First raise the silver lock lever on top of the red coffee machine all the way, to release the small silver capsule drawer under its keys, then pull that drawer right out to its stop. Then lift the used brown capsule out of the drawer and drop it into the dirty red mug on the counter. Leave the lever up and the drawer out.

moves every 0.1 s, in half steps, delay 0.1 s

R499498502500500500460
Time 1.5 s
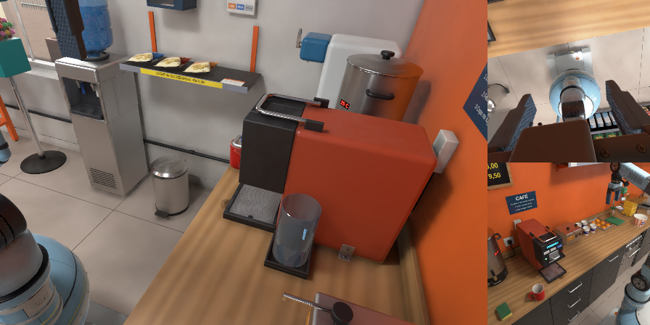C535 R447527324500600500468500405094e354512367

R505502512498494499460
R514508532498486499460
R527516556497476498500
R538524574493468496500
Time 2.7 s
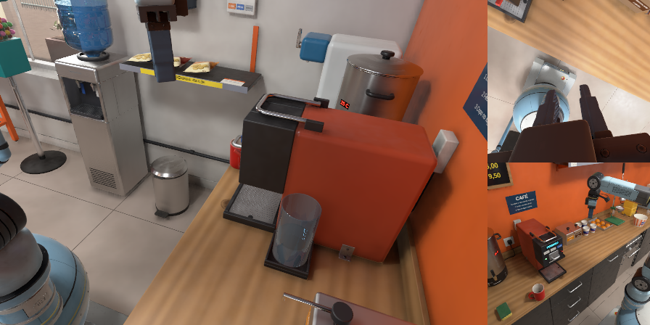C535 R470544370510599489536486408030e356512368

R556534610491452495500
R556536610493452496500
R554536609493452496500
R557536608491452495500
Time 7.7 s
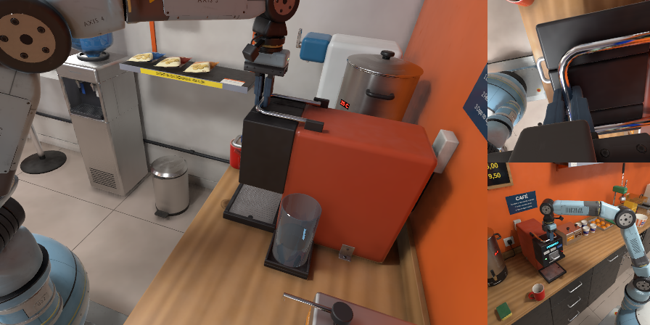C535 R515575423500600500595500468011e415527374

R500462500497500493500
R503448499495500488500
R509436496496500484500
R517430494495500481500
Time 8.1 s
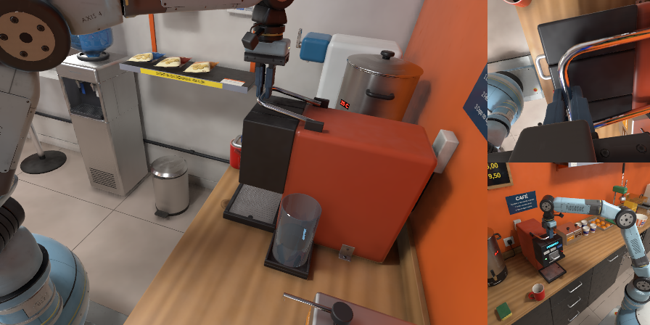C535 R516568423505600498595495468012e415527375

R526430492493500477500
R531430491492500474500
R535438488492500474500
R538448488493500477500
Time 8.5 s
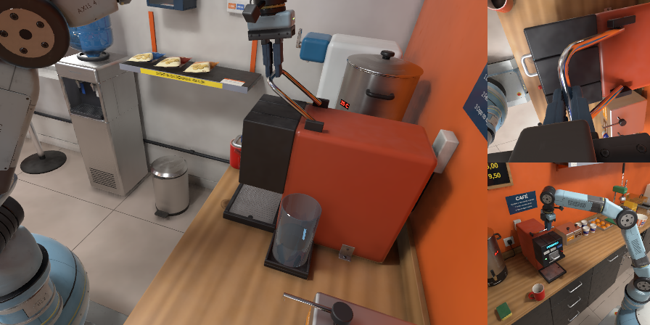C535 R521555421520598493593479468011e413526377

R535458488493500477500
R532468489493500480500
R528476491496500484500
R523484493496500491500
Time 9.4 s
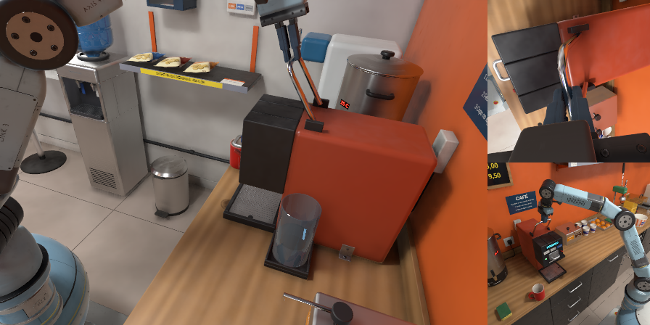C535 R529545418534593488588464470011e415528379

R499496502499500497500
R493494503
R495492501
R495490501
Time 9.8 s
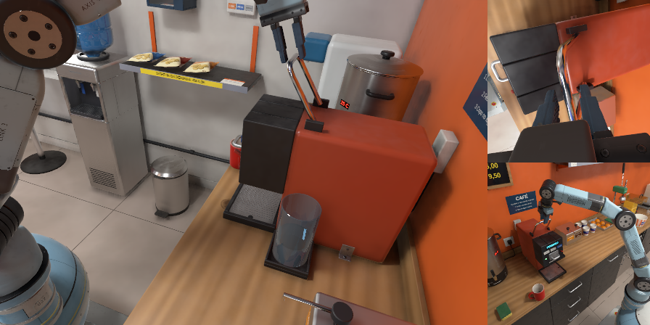C535 R529545418535593488588463470030e415527379

R483476506
R467468513499500497500
R438486521498500492500
R418520528497500489500
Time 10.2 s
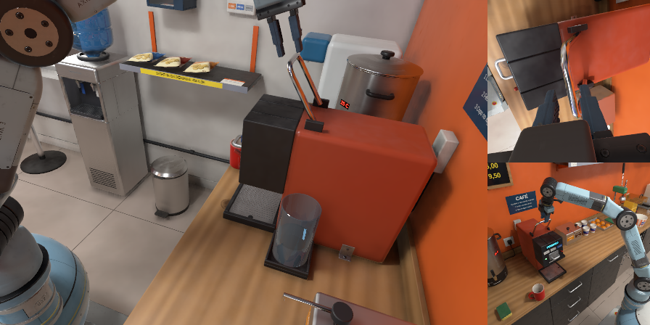C535 R526541419536592488588462470030e412526380

R410556530495500488500
R420586529495500488500
R429604525495500488500
R437608520497500489500
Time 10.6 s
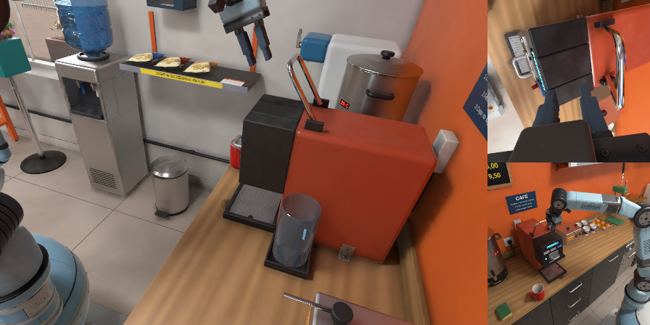C535 R510552425544589485584454471030e391517377

R442612519496500491500
R446614517496500491500
R456614516496500491500
R469612509498500492500
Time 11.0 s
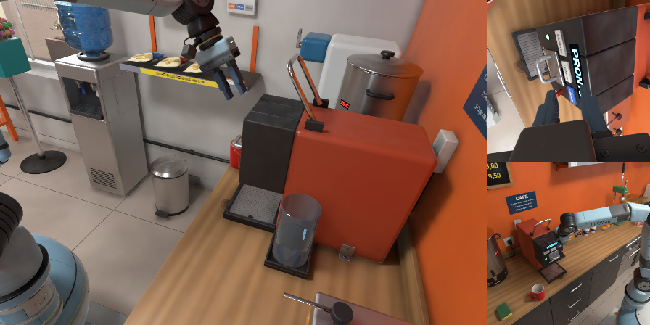C535 R498576429551584482580446473030e378514376

R493602503499500495500
R515588495
R529572490
R530556488
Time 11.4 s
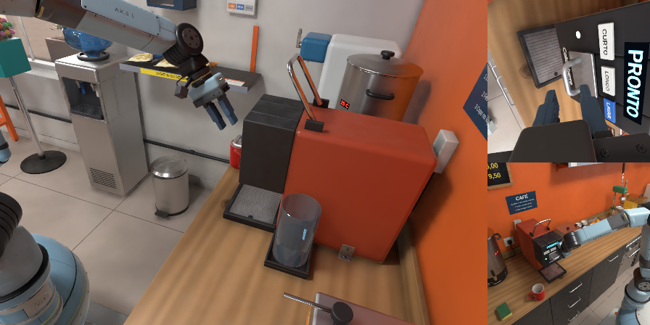C535 R497600429554582481577442473030e382515377

R526540492
R520528493
hold
R503502499
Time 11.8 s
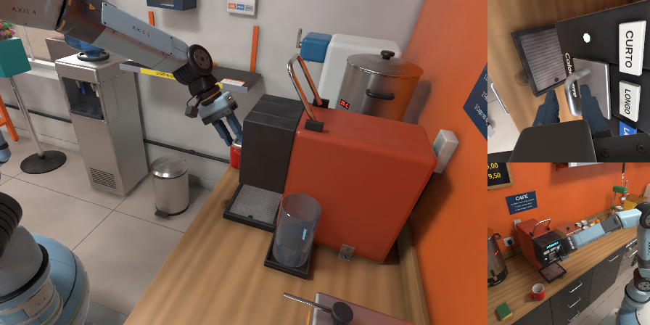C535 R502608428554582481577443473030e388516378

hold
hold
hold
R498498499500500500470
hold
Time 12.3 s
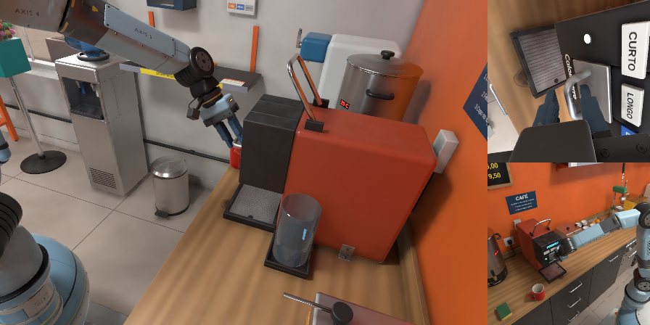C535 R502608428554582481577443473030e388516378

hold
hold
hold
hold
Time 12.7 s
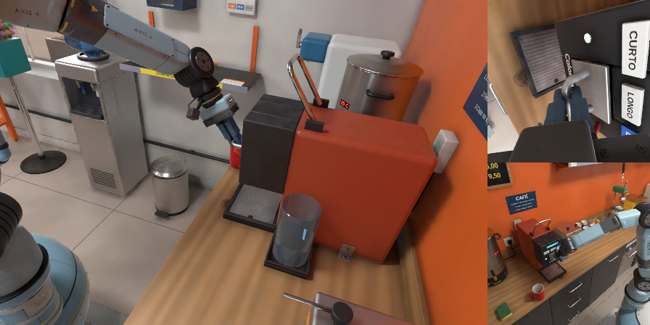C535 R502608428554582481578443474010e387516378

R493496503
R482496508
R465496512
R453496516
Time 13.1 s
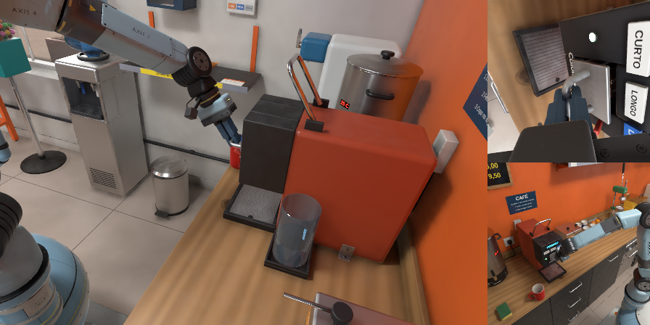C535 R499608428554582481578443475009e387516378

R448496518
R448496518
R453496516
R461496514
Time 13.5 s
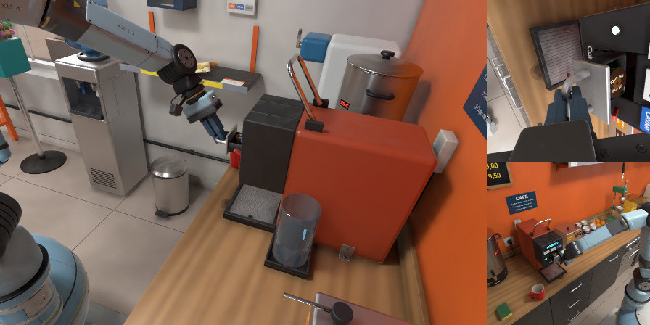C535 R489608432554582481578443475009e380515378

R471496510
R477496507
R485496505
hold
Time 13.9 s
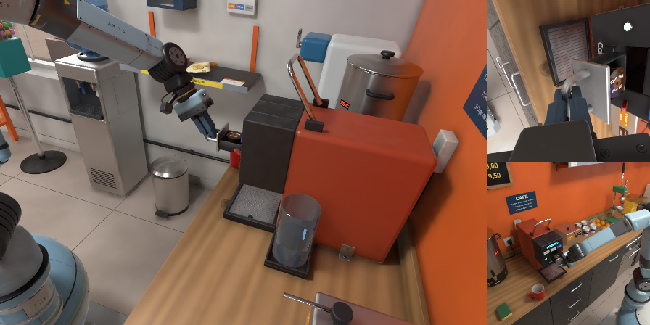C535 R484608434554582481578443475009e376514377

hold
R493496503503504499521
R495496501
R495494501
hold
R500494500
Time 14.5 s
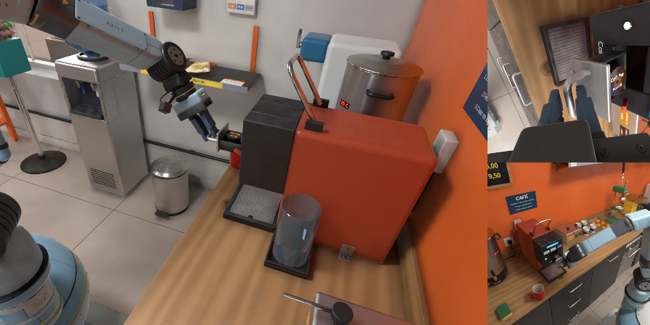C535 R483608434554582481577443474030e376514377

R497492501
R486474503500500500500
R477458507502502501500
R484454504510516503500
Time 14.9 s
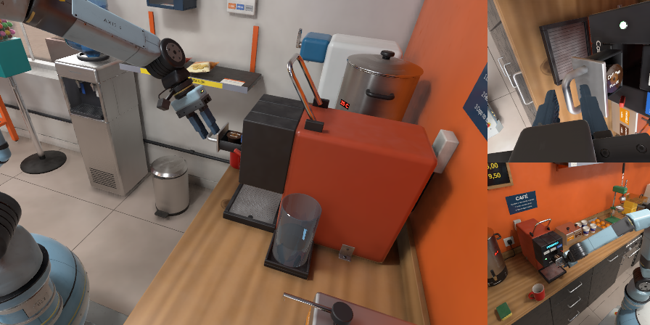C535 R482605434554582481577443473030e374514377

R498462499519532507500
R512468495526546511500
R517470494530552513500
R523474493531554511500
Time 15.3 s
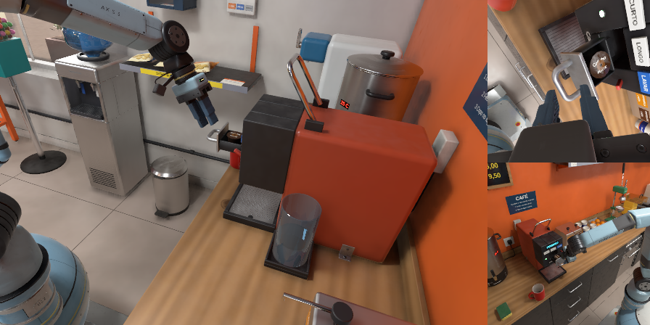C535 R482597434545587481570453447030e373513376

R524474491532554512500
R526476492532554512500
R528480491531556511500
R524484491526558511500
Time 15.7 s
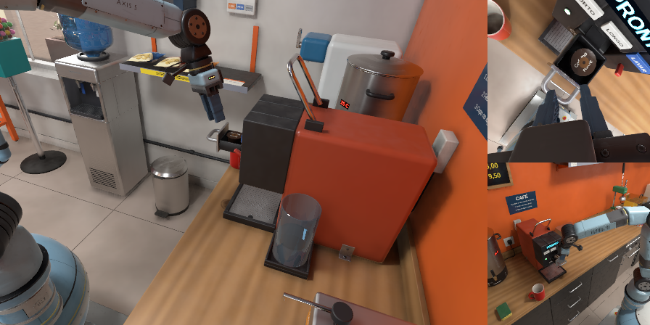C535 R487592432530594487546474415030e380514377

R521488492522558513500
R520492493518558513500
R520494493516556512500
R517498494513552510500
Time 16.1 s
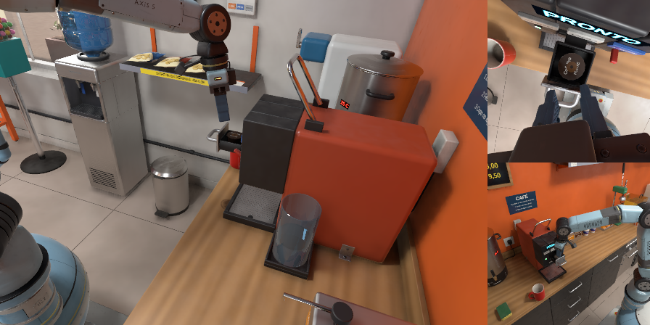C535 R492591431518598492508491401030e387516377

R515498495511546509500
R514498497509538508500
R511498497508530507500
R508498498506522506500
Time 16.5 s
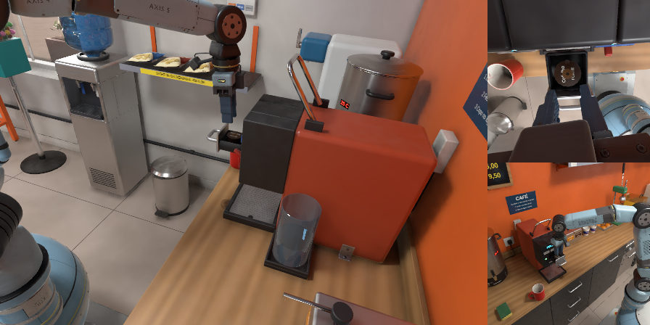C535 R495590430509599496477498403030e393518378

R507498497505516503500
hold
R500498500502504501500
hold
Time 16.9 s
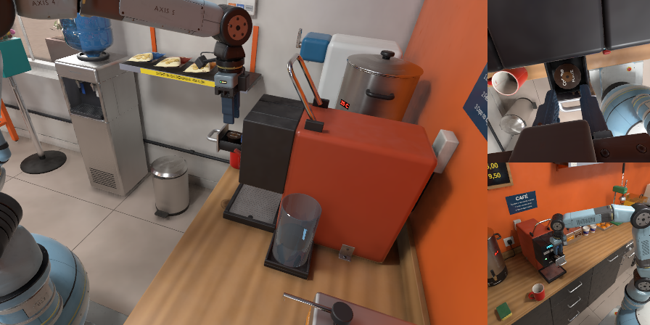C535 R496591429507600498468500405030e395519378

R500498500500500500500
R497496501
hold
R497498501500500500525
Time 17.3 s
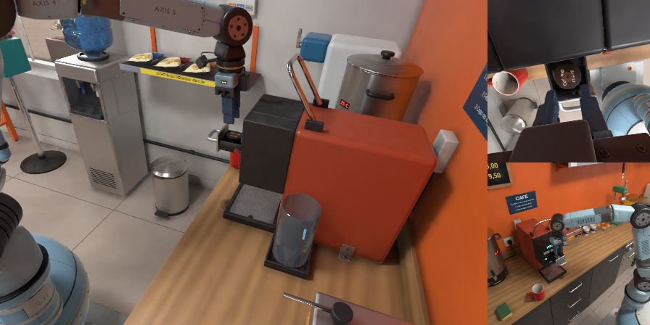C535 R496591429507600498467500405030e395519378

R500506500
R503514499
R505522499
R507528497
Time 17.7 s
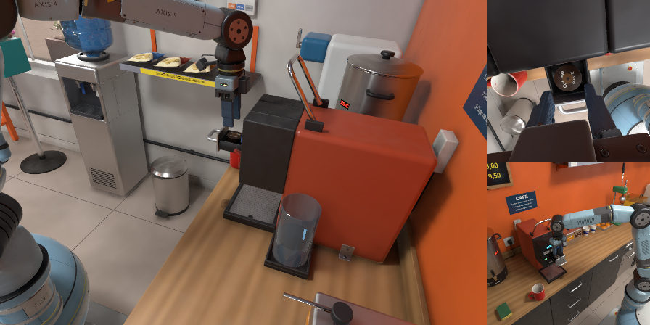C535 R497593429506600498467500405046e396519378

R504530498
R504528498
R500522500
R500518500
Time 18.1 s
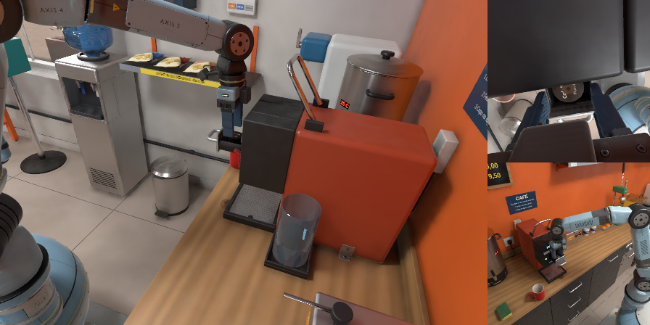C535 R498599429506600498467500405055e397520379

R500514500
R500512500
hold
hold
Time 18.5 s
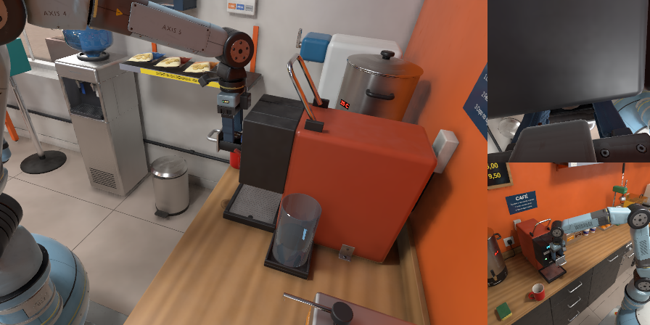C535 R498603429506600498467500405055e398520379

hold
R500496500500500500481
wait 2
R497498501
hold
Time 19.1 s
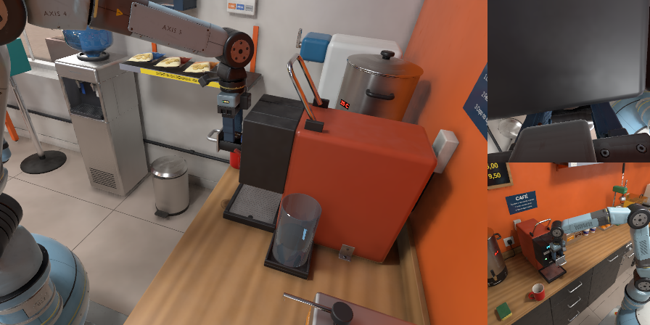C535 R498603429506600498467500405041e398520379

hold
R500492500
R500478500500500500496
R497464501
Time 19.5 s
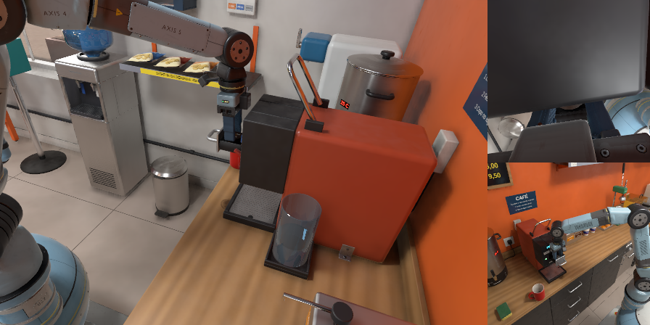C535 R498602429506600498467500405040e398520379

R495452501
R495450501
R493454503
R493468503
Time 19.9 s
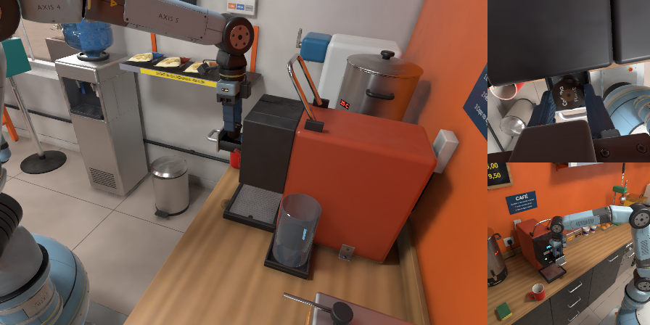C535 R497594429506600498467500405040e396519378

R495484501
hold
hold
R507498523500498500500
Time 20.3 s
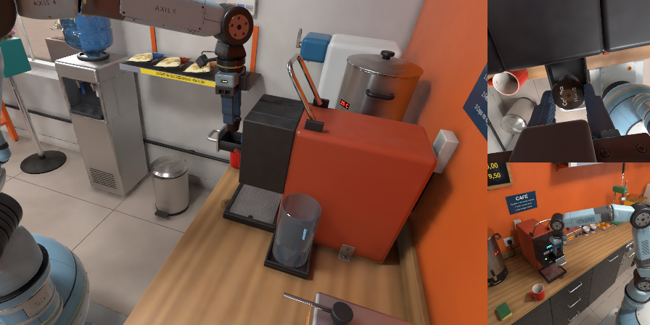C535 R496590429506600498467500405040e395519378

R514502548
R520510575500494500500
R522516592501492498500
R522528608500490500500
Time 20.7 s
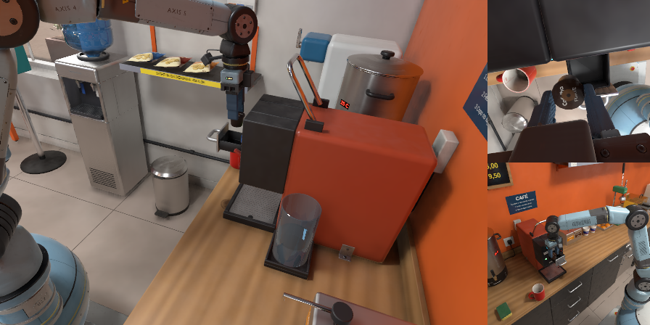C535 R500592440506600498470500405040e401521382

R514540613500490500500
R506556608500488500500
R497566598501486498500
R491574581501484498500
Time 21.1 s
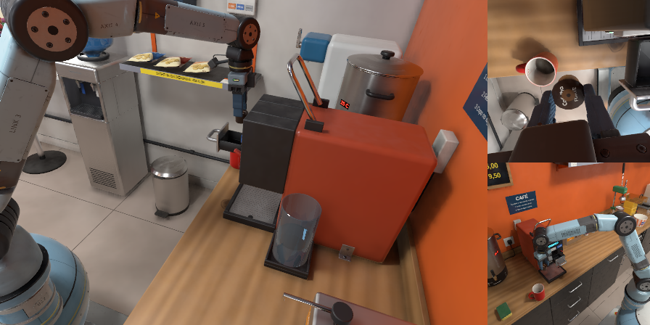C535 R502603465506600498479500402040e414530395

R490574564501484498500
R494570545500486500500
R499562537500488500500
R506548525500490500500
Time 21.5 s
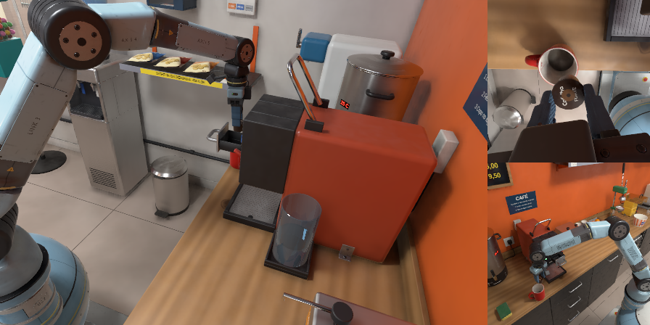C535 R501619476507600499489499401040e420535401

R508534518501492498500
R506518510
R500504504500498500500
hold
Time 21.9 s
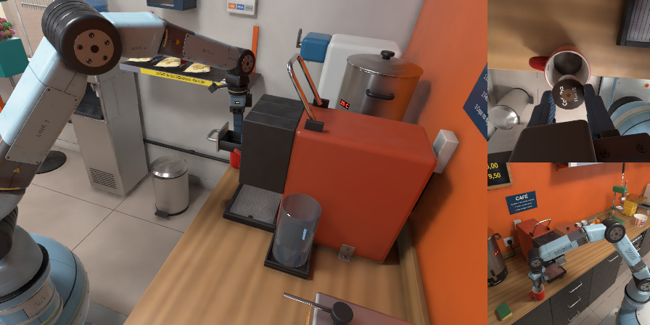C535 R502624478507600499493500400040e422537403

hold
hold
R505516499
R510536499
R512548500
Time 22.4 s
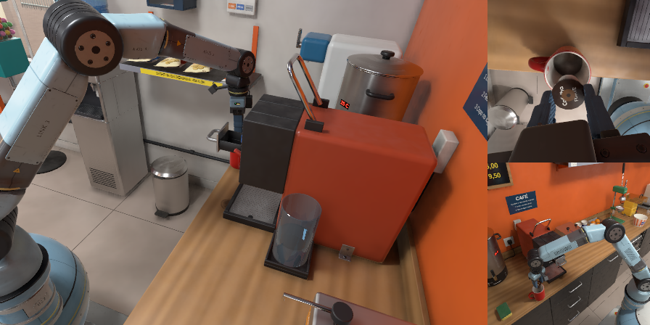C535 R503626478507600499493500400040e423538403

R505544499
R503534499
R500524500
R499512502
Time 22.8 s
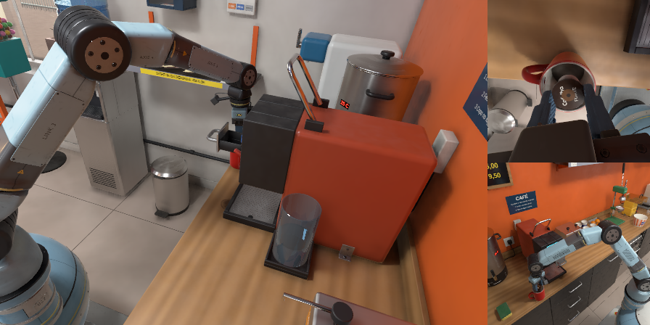C535 R505635478507600499493500400040e426540404

hold
hold
R498498499500500500514
hold
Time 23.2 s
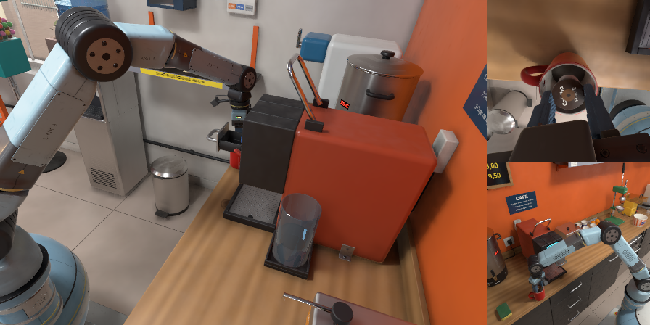C535 R505636478507600499493500400040e426541405

hold
hold
R499492502
R497472501
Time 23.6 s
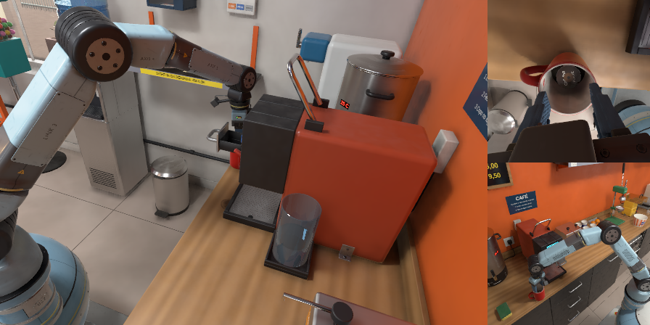C535 R505636478507600499493500400054e426541404

R493448500
R486424501e481480484
R479412504
R476412505
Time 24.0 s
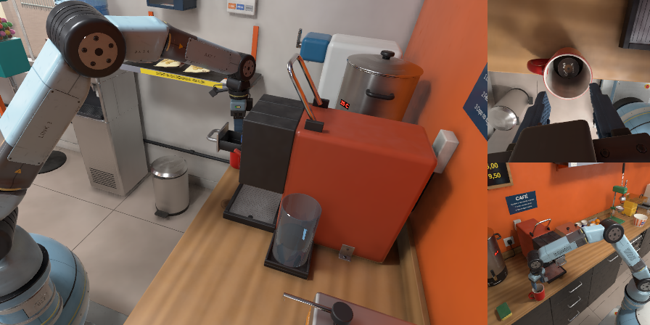C535 R503625478507600499493500400054e424538403

R476424509
R482436508
R485452505
R492470502
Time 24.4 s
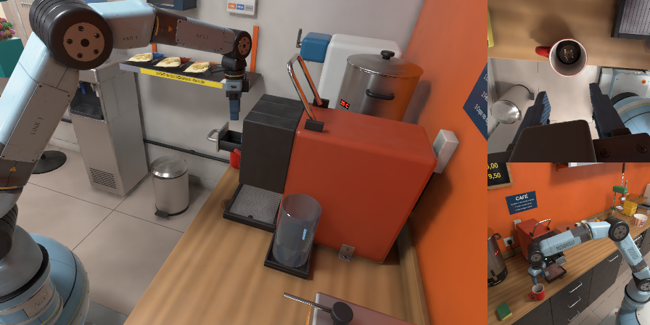C535 R499610480507600499493500400054e418534401

hold
hold
hold
hold
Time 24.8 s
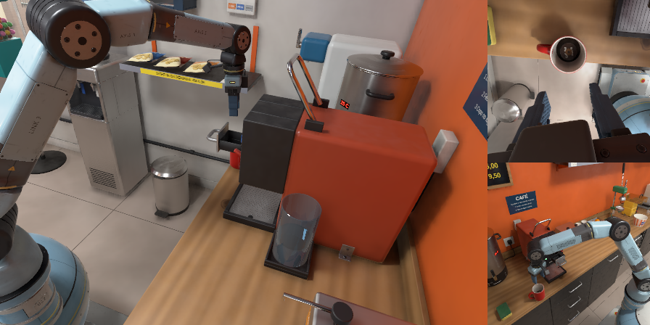C535 R498608480507600499493500400054e417534401

hold
hold
hold
hold
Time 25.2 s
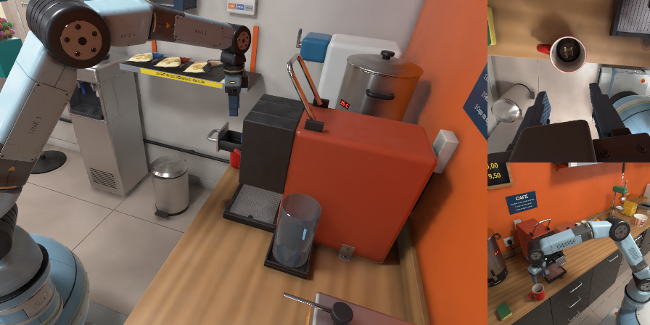C535 R498608480507600499493500400054e417534401

hold
hold
hold
hold
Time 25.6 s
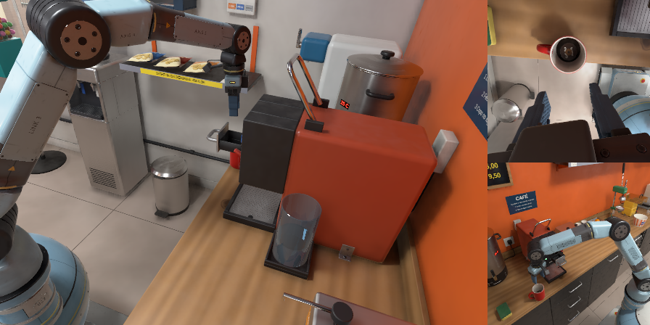C535 R498608480507600499493500400054e417534401

done
